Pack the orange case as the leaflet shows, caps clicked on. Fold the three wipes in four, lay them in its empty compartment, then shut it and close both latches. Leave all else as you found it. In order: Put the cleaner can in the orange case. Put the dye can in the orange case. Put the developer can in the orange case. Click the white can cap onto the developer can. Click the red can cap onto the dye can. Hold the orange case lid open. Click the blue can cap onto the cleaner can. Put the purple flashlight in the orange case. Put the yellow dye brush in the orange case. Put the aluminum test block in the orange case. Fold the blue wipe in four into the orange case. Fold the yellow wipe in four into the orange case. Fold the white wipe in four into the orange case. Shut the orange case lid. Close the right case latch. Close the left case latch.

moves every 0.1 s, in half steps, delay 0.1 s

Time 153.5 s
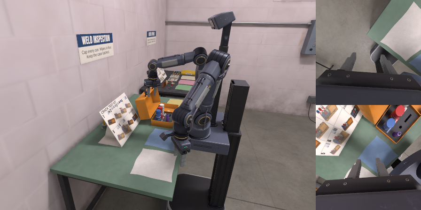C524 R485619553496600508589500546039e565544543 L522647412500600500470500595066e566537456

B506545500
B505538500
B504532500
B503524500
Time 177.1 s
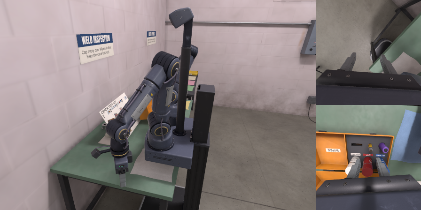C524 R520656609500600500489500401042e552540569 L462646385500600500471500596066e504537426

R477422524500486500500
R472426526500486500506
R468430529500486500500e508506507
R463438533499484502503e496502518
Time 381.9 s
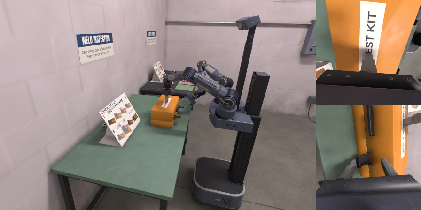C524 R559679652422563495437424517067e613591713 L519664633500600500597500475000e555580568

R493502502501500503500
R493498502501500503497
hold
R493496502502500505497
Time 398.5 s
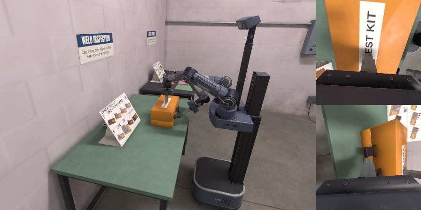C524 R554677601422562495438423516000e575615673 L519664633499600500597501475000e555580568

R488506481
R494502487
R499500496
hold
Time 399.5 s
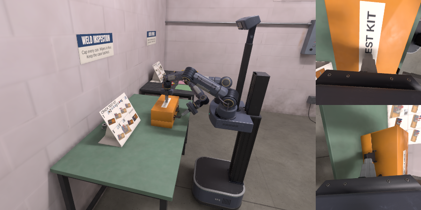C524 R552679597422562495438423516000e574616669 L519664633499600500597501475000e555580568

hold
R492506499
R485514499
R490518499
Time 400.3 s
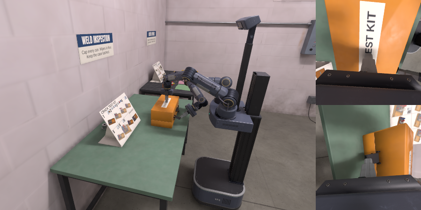C524 R550684597422562495438423516000e574619669 L519664633499600500597501475000e555580568

R495522502e501514503
R493520502e501512503
R490520503e502512501
R490520505e502508507
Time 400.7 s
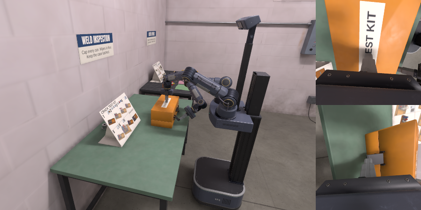C524 R548689598422562495438423516000e574622669 L519664633499600500597501475000e555580568

R488518504e502508505
R487514502e502510505
R486512504e502504507
R488510504
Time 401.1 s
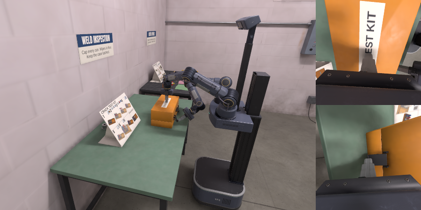C524 R545693598422562495438423516000e574624670 L519664633499600500597501475000e555580568

R488508504
R489506502
R490504503
R492502504
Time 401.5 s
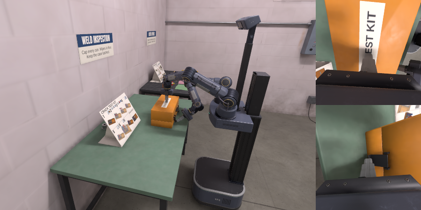C524 R543695599422562495438423516000e574624670 L519664633500600500597501475000e555580568

R493504502
hold
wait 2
R493504502
R489506500
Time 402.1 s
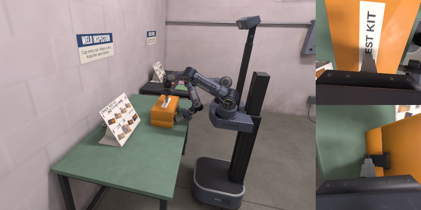C524 R542695599422562495438423516000e575624671 L519664633499600500597501475000e555580568

R487508500
R487510500
R485510501
R483512500
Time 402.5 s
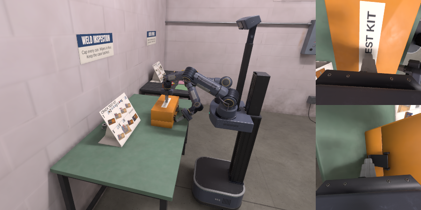C524 R542695599422562496438423516000e574624670 L519664633499600500597501475000e555580568

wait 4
R485512499
R484514498
hold
hold
R492506499e504510508
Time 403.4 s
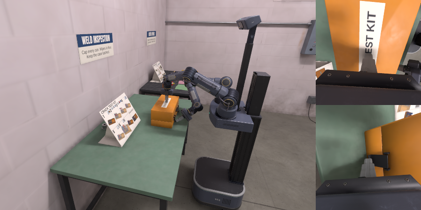C524 R541696599422562496438423516000e574624670 L519664633499600500597501475000e555580568

R502498501
R513490500 L503508499
R525480500 L503496499
R535468504 L501478498
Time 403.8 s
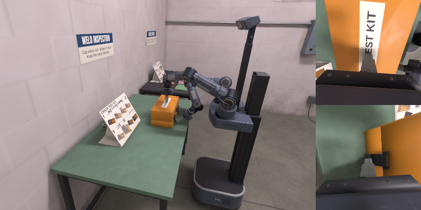C524 R543694600422562496438423516000e575624671 L519664633500600500597500475000e555580568

R541460510500500500522 L503460497500500500533
R544448526e510472527 L507444487
R544438539500500500540e518462545 L506434477500500500540
R541434553500500500540e526450558 L506430464500500500540
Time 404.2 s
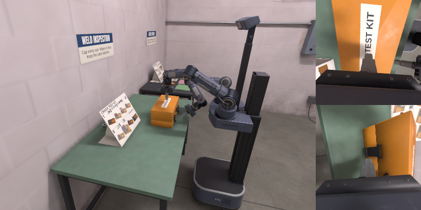C524 R551685604422562495438423516000e575619674 L519655631500600500597500475000e557577566

R538432560500500500540e536442566 L509430452500500500540e513462452
R532440560500500500540e540442565 L510436448500500500540e514464450
R526452554500500500540e543448558 L507444450500500500540e516468455
R516466540500500500540e538460543 L506458460500500500540
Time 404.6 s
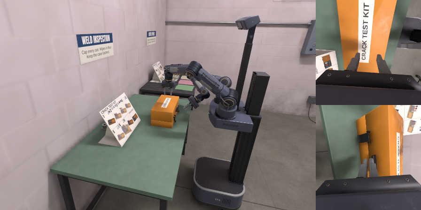C524 R558671617422562495438424516012e582607687 L521640621500600500597500475053e560568556

R510478525502500501540e525476526 L506474470500500500540
R504488512502500501540 L503488484500500500536
R503498503500500500540
R501500498500500500540
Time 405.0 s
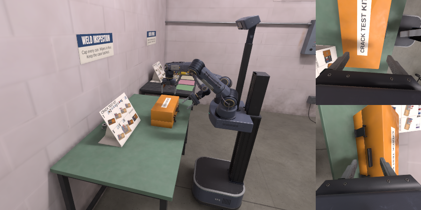C524 R560667622422562495438423516069e588600694 L521635616500600501597500475109e563563550

R501500498500502500533
hold
hold
hold
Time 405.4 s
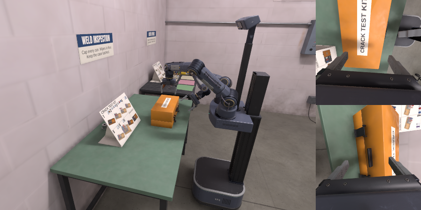C524 R560667621422563496438424516110e588601694 L521635616500600500597500475110e563563551

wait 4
Re499480496
Re497438471
Re497408450
Re500406441 L503498499
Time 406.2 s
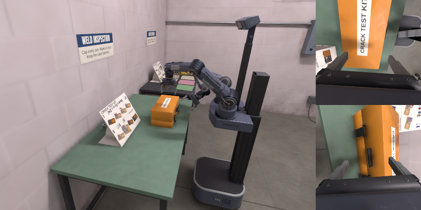C524 R560667621422562495438423516110e588595691 L521636616500600500597500475110e563564551

Re505412438
Re508422435
Re511428432
Re512436430
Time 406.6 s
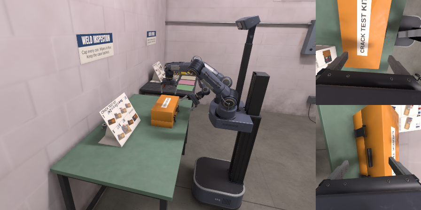C524 R560667621422562495438423516110e588576677 L521635616500600500597500475110e563564551

Re515442429
Re517448428
Re519454424
Re520460424
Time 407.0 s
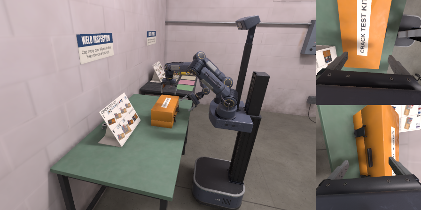C524 R560667621422562495438423516110e592563661 L521635616500600500597500475110e563564551

Re521466423
Re523472423
Re526476422
Re526482422
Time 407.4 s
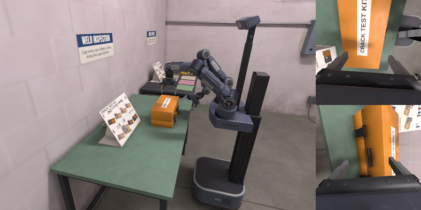C524 R560667621422562495438423516110e596555644 L521635616500600500597500475110e563564551

Re528486421
Re528492421
Re531496420
Re533502420
